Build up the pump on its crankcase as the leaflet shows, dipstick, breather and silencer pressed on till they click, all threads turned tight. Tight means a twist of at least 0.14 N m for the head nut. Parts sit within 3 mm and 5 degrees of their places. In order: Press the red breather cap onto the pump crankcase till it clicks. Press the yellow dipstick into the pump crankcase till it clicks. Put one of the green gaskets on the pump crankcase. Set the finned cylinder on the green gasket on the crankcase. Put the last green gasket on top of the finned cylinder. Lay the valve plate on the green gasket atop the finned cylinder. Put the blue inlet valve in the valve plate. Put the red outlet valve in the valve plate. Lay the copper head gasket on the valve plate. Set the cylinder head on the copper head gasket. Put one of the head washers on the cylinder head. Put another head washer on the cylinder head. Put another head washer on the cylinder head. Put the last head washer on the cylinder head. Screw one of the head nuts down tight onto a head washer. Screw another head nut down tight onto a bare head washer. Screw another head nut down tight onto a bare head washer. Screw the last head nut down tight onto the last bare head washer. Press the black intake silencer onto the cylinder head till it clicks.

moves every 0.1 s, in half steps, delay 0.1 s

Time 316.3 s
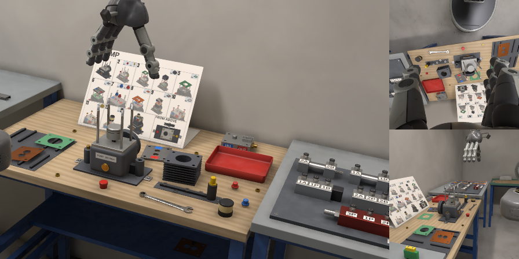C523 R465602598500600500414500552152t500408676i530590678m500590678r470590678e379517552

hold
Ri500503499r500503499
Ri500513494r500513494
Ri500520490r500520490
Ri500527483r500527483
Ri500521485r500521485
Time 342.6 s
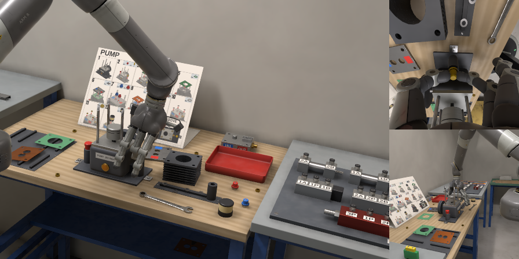C523 R477684630481598504465497406011t500480658i530595676m500514660r470594676e419551605

Rt500498500m500502500
Rt500497500m500503500
Rt500496499m500503499
hold
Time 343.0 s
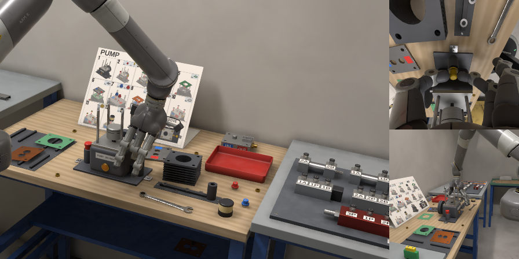C523 R477684630481598504465497406017t500477657i530595676m500518660r470594676e419551605

Rt500499500i500513493m500503500r500514493
Ri500520489r500517491
R498492500502500500500i500517490m500502501r500517490
R498484500i500514491r500516489
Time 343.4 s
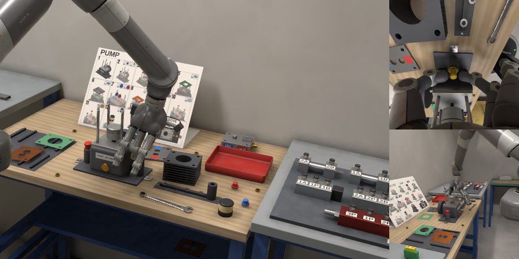C523 R477683630481598505465498406021t500476657i530612667m500520660r470610668e419550604

R498480500504500500500i500511491r500513490
R498480500504500500500i500508493r500509493
R498488500r500505496
Ri500503497
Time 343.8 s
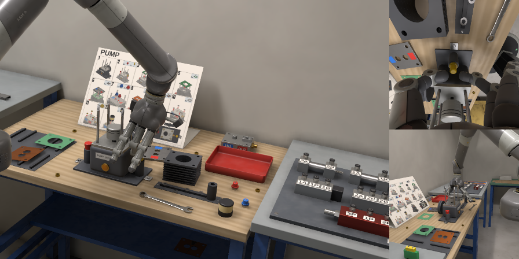C523 R476680630482598507465500406021t500476657i530619662m500521660r470624658e418547602

Ri500503497
Ri500503497
Rt500504501i500507494m500496500
Rt500505501m500495500
Rt500505500m500495500r500501499
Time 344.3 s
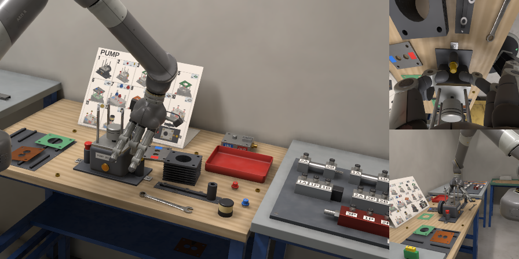C523 R476680630482598507465500406018t500478658i530620661m500519660r470624658e418547602

Rt500504500m500495500
Rt500504500m500495500
Rm500495500
Rt500504500m500495500
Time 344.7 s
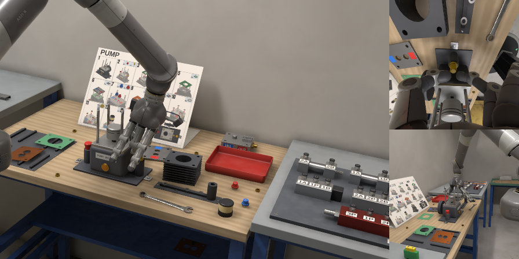C523 R476680630482598507465500406007t500483658i530624657m500513660r470623658e418547602

Rt500504500m500495500
Rt500505500m500496500
Rt500505499
Rt500502499
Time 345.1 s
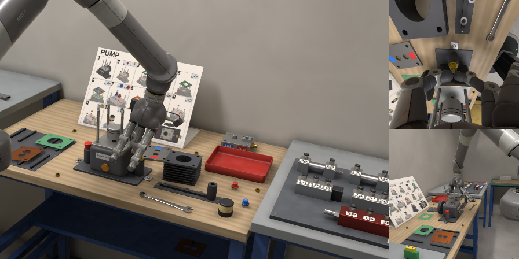C523 R476680630482598507465500406000t500487659i530624657m500508661r470623658e418547602

Rt500502498i500498502m500496498r500499501
Ri500496504r500497503
R500502500i500494505m500496498r500496504
R500504500i500495504r500496504
R500512500i500496503
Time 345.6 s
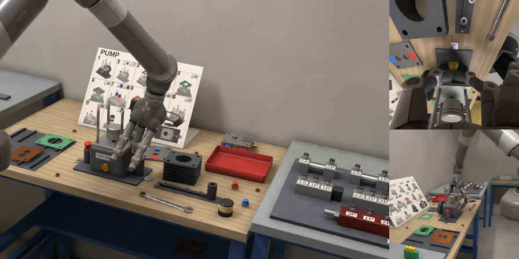C523 R476680630482598507465500406000t500488658i530619662m500507660r470620661e418548602

R500520500i500496503r500498502
R500526500t500505498i500496503m500491496r500498501
R498534500t500513493i500496503m500479487r500497502
R500538498t500519488i500494504m500469477r500495504
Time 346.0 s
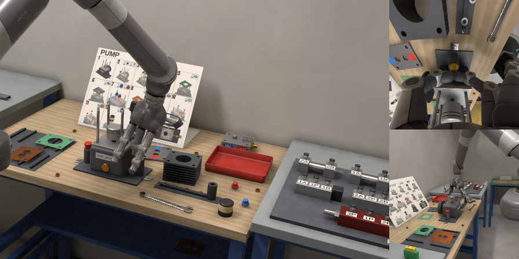C523 R476682631482598507465501406000t500489655i530615665m500507657r470616664e418549603

R500542498t500520488i500492505m500468477r500492505
Rt500519490i500492505m500469479r500492505
Ri500492505m500469480r500494504
Rt500499505i500517487m500500505r500517487
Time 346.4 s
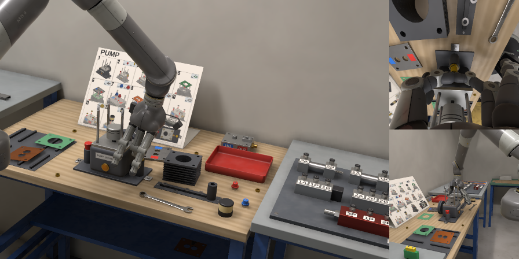C523 R476682631483598507465501406000t500490653i530606671m500506655r470608670e419549604

hold
R498536496t500491505i500515488m500510505r500512490
R498522496t500483505i500506495m500518506r500505496
R498502496t500481507
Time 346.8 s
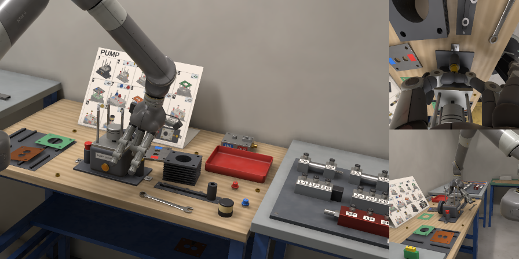C523 R476683631483598507465501406000t500489652i530623658m500508653r470623658e418549603

R498464498t500480508m500518507
R496422500t500487505m500508503
R496390502t500498501m500502501
R494382503t500503499m500499500
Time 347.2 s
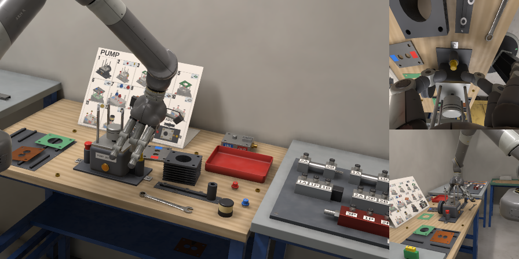C523 R476671630482598507465500406033t500470659i530624657m500526661r470625657e413542599

R487382507e460452458
R477388512498500500500
R458406522498500498500
R437430532498500496500
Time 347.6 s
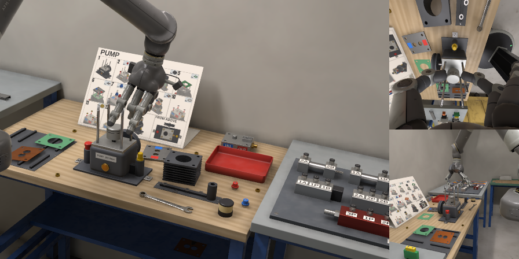C523 R472646632483598507465500406029t500473658i530624657m500525661r470625657e402532590

R414458544498500496500
R400482551497500494500
R397504554497498494500
R398522552495498494500
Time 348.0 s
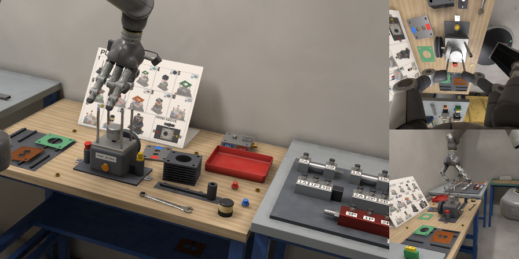C523 R453639642487599505465501406029t500473658i530624657m500525661r470625657e389526585

R406544549497500494500
R412562546497500494500
R418574542497500494500
R419580542
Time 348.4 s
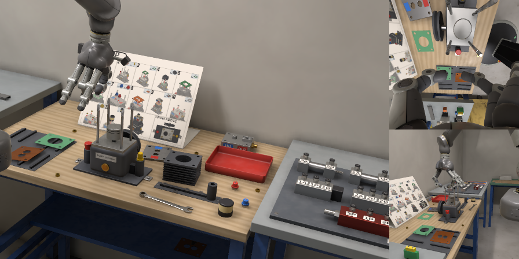C523 R432649652492600503465500406029t500473658i530624657m500525661r470625657e382527589

R421582539500500496500
R421582539499500494500
R419584540499498494500
R421582539499498494500
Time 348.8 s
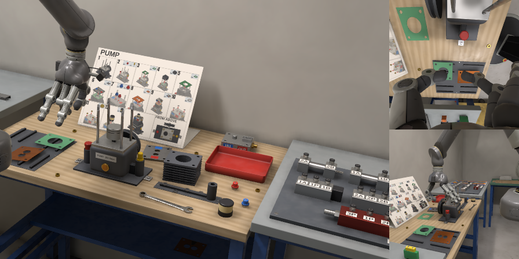C523 R414668661496600501465500406029t500473658i530624657m500525661r470625657e376533601

R429576537500500496500
R437566532500500496500
R456548522500500496500
R473528515e474520522
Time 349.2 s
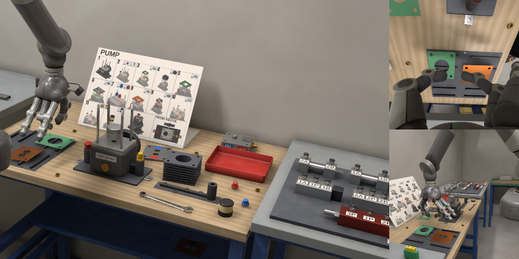C523 R400684668500600500466500406029t500473658i530624657m500525661r470625657e369540611

R489512507e481510512
Re494502503
hold
R500500498
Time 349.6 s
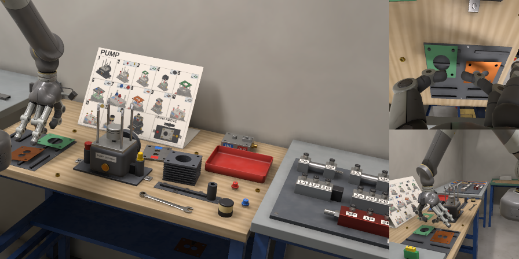C523 R397686670500600500466500406029t500473658i530624657m500525661r470625657e366542613

hold
hold
hold
hold
hold
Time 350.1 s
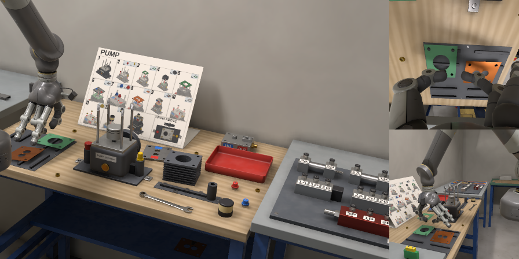C523 R397686669500600500466500406029t500473658i530624657m500525661r470625657e366542613

R502508500
R502520500
R502536502
R502548502
R502548502
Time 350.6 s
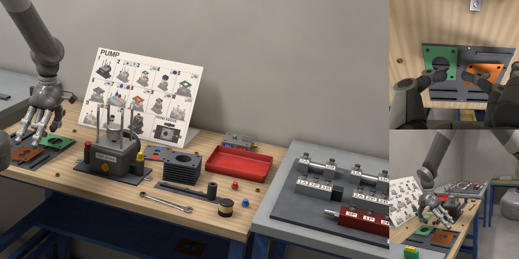C523 R397692670500600500466500406029t500473658i530624657m500525661r470625657e367546617

R502540502500500500500
R500524500
R500512500
hold
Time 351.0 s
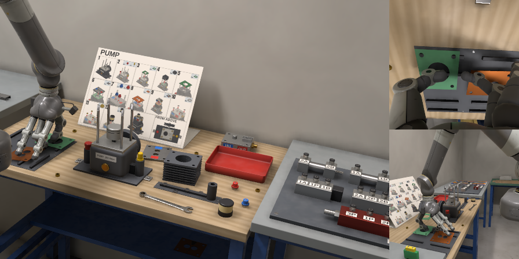C523 R398699670500600500466500406029t500473658i530624657m500525660r470625657e368550621

hold
Rt500503500m500496500
Rt500504500m500495500
Rm500495500
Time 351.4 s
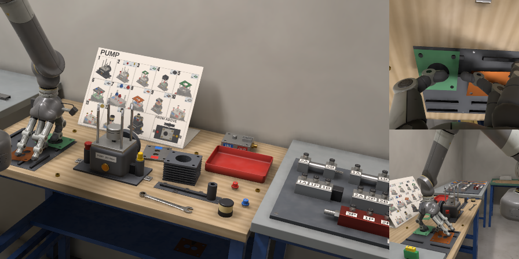C523 R398700670500600500466500406023t500475658i530624657m500522660r470625657e368550621

Rt500504500m500495500
Rm500495500
Rt500503500m500495500
Rt500504500m500495500
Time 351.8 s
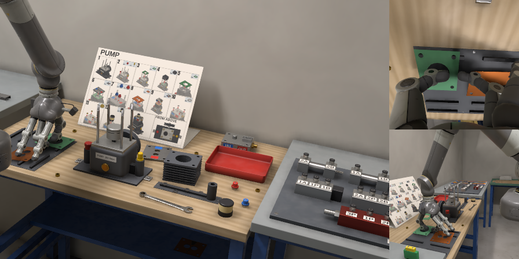C523 R398700670500600500466500406014t500479658i530624657m500516660r470625657e368550621

Rt500504500m500495500
Rt500500499m500499500
Rt500501498i500497503m500496497r500498502
Rt500502498i500493506m500495497r500494506
R500502500t500504498i500493506m500494497r500492507
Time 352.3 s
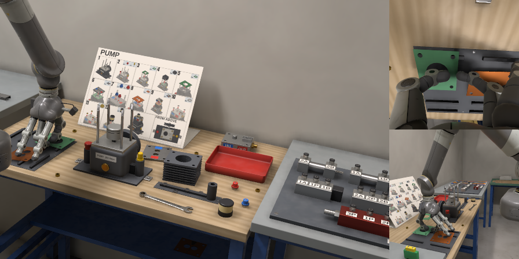C523 R398700670500600500466500406012t500479658i530623658m500514660r470624658e368550621

Ri500492506r500492506
Ri500492506r500492506
Ri500492506r500492506
hold
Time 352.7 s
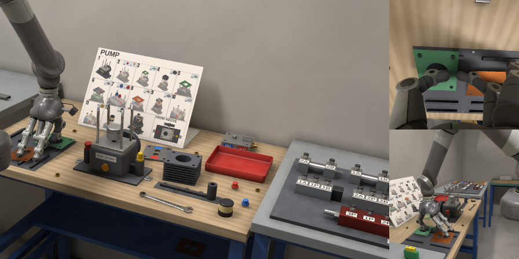C523 R398700670500600499466499406012t500479658i530617663m500514660r470617663e368550621

Rt500503499i500492506r500492506
R502498502
R502492502
R502476502i500493505
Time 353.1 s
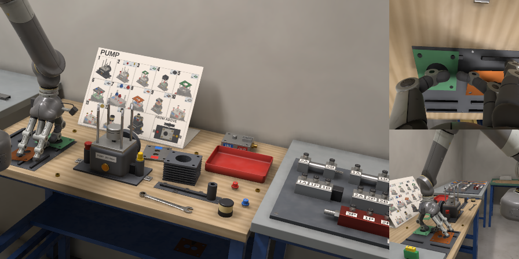C523 R398699670499600499465498406012t500479658i530614666m500514660r470613667e368549621

R504454498
R513428489
R524412482
R540406472
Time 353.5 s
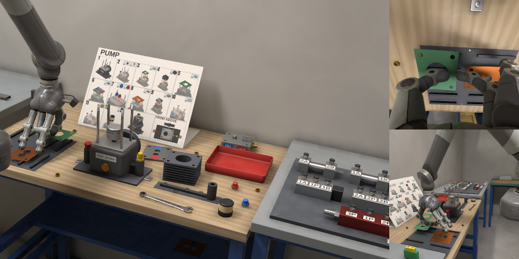C523 R400687668500600500466500406012t500479658i530608670m500514660r470609669e367541612

R549406463
R556406457e524450430
R560408454
R562410454
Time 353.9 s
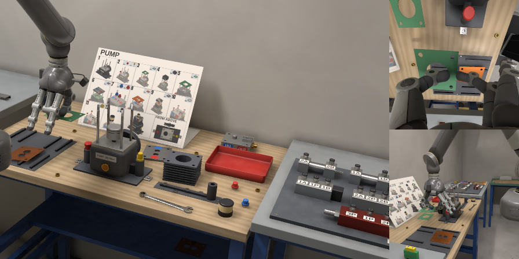C523 R411666660500600501466501406012t500479658i530608670m500514660r470609669e372529596

R560410454
R562412452
R568418450
R575436447
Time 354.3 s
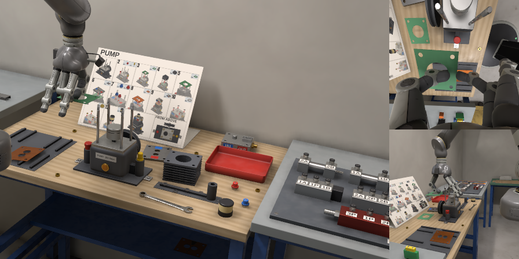C523 R424647650500600501466501406012t500479658i530608670m500514660r470609669e376523581

R581454442
R587478438
R586496436
R571512445
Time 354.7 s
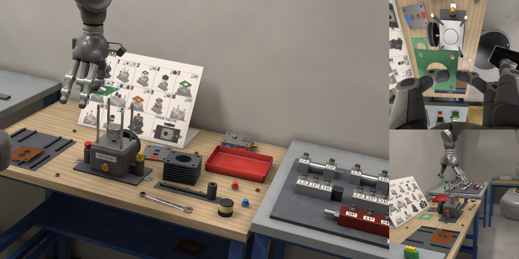C523 R442639637500600500466500406012t500479658i530608670m500514660r470609669e380522577

R554520459
R532522477
R513518491
R504510496
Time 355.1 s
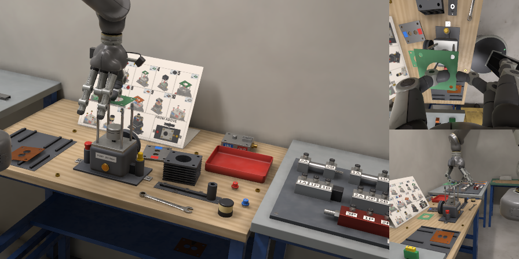C523 R452643630500600500466500406012t500479658i530608670m500514660r470609669e384523580

hold
hold
hold
hold
hold
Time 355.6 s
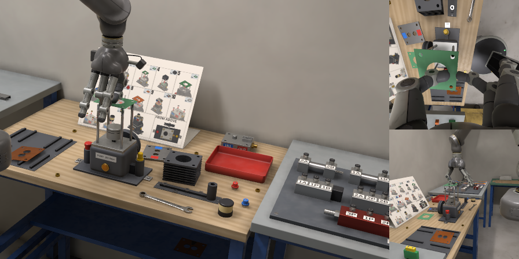C523 R453644629500600500466500406012t500479658i530608670m500514660r470609669e384523580

hold
R498504500504500498500
R498508500508500495500
R498512498508500497500
R500516498t500504498m500496498r500499500
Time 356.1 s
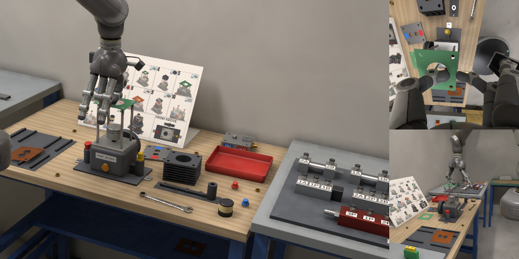C523 R452645629502600504466504406012t500479658i530608670m500514660r470609669e383523579

R502516500502500500500
R500510502r500498501
Rr500495503
hold
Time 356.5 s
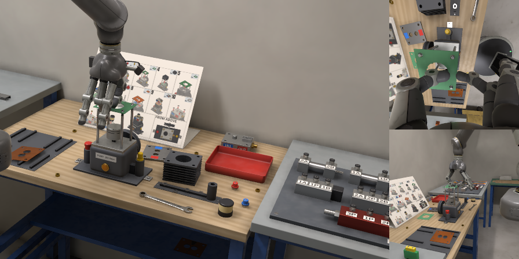C523 R452648629502600505466505406012t500479658i530608670m500514660r470606671e384523580

hold
R500506498
R500510498
R500514500
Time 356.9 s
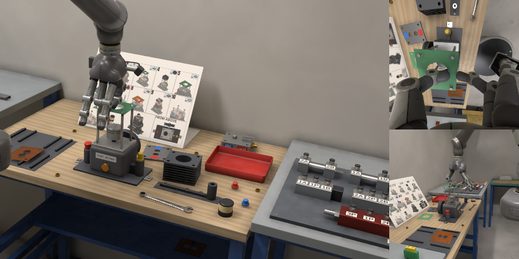C523 R452649629502600505466505406012t500479658i530608670m500514660r470603673e384523580

R500516500
R500514500
R500510500
hold
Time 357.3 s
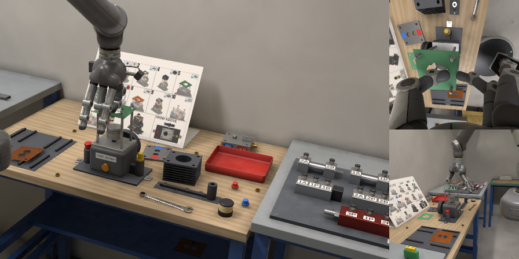C523 R452652629502600505466505406012t500479658i530608670m500514660r470603673e385524582

hold
hold
R500508500
R500518500
R500532500
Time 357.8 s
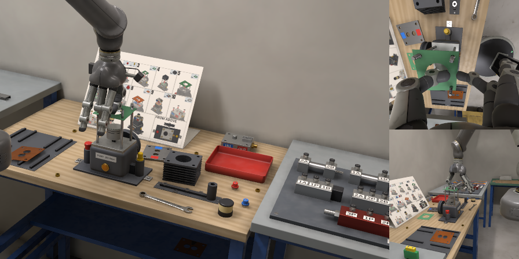C523 R452654630502600505466505406010t500479658i530608670m500513660r470603673e385524583

R500540498m500496498r500499500
R497546494m500498500
R497556494t500502502m500499503r500498501
R497558494r500498501
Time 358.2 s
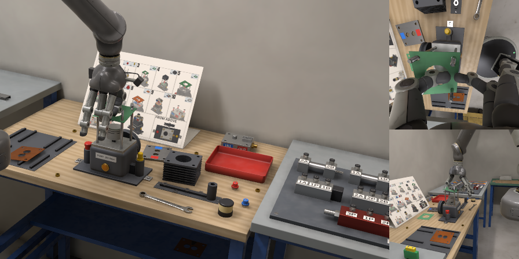C523 R453656630503600506466507406006t500480652i530608670m500509652r470602673e386525586

R497558494
R498548498
hold
Rm500507519
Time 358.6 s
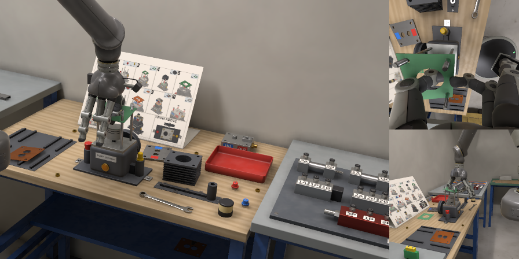C523 R452660628503600506466506406000t500479659i530608670m500501639r470600674e387526586

hold
hold
R503526512
R503520512
R503510510
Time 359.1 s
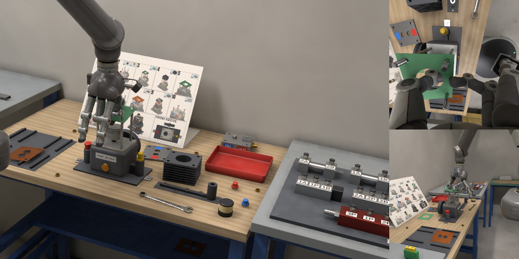C523 R452660628503600506466507406000t500479659i530608670m500502640r470600674e387526586

R503502510
R503498508
R503496508
Rt500507494
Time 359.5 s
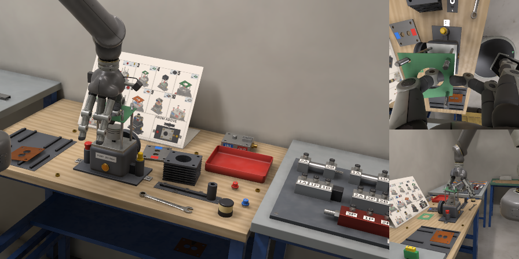C523 R452658628502600505466505406000t500478662i530608670m500501644r470600674e386526586

Rm500507514
R503500508
hold
Rt500508494m500504510
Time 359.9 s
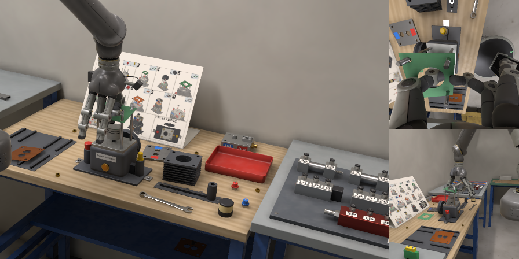C523 R452658628501600504466504406000t500478663i530608670m500501645r470600674e386526586

Rt500504495i500504497m500508511r500506497
Rt500499495i500510493m500516512r500516490
Rt500495496i500511491m500522513r500520486
Rt500495496i500510492m500523513r500516489
Rt500495498m500525514r500511491
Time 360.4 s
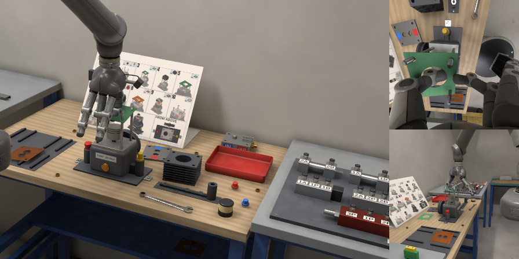C523 R452657629502600505466505406016t500474660i530616664m500513651r470619661e386525586

Ri500505496m500523513
Rt500497499i500505496m500505503
Rt500498499i500505496m500496499
R500504504498500500500t500498498i500505496
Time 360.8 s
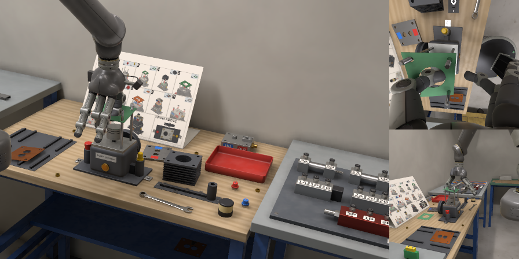C523 R452658628502600506466506406035t500471658i530622660m500529662r470625657e386525585

R501502506498500500500m500496498
R500498504502500500500t500500499m500498499
R500494500508500497500t500501501
R500490500512500495500i500502498
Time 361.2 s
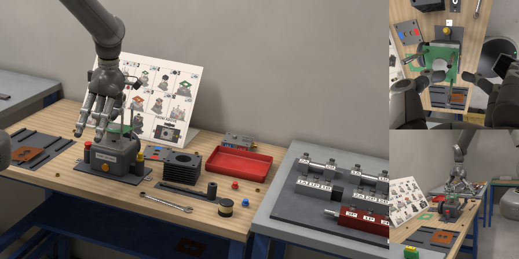C523 R452658629504600509466509406032t500471657i530623659m500526660r470625657e386525583

R500488502514500495500t500502501
R500490502512500497500t500501501
R500492500510500497500
Ri500503497
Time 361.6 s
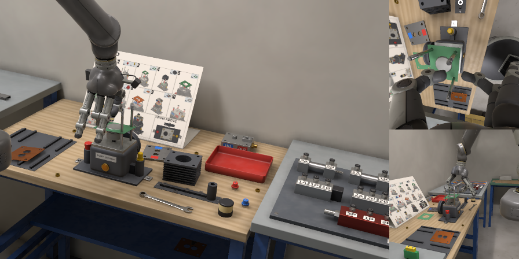C523 R452655630507598518466519408030t500472658i530623659m500526660r470625656e385522577

hold
hold
hold
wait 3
Rt500498503i500502499m500502503r500498502
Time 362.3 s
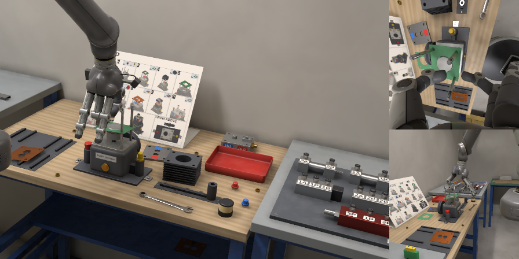C523 R452655630507598518467519408030t500472658i530622659m500526660r470625656e385522577

Rt500485513i500494505m500516513r500490508
Rt500463520i500481513m500539519r500479515
Rt500448515i500472517m500549514r500472517
Rt500455506i500475514m500541505r500476514
